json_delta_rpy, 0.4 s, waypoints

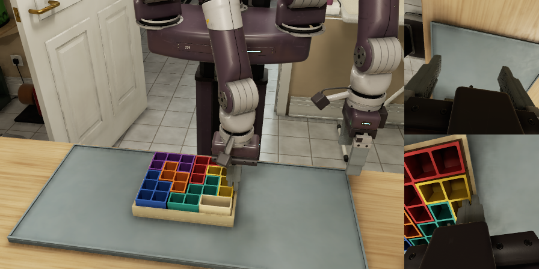R 432 57 55, -1 0 -100, 0 100 0, 2. L 399 296 139, 0 -1 -100, 100 1 0, 94. Base. Camera 1099 91 650, -81 -13 -57, -15 99 -1

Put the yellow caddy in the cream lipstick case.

{"right": {"position": {"x": 0.1, "y": -0.3, "z": -1.3}, "rotation": {"roll": 0.0, "pitch": -0.1, "yaw": 0.0}, "grip": 0.00}, "left": {"position": {"x": 0.0, "y": 0.0, "z": -0.1}}}
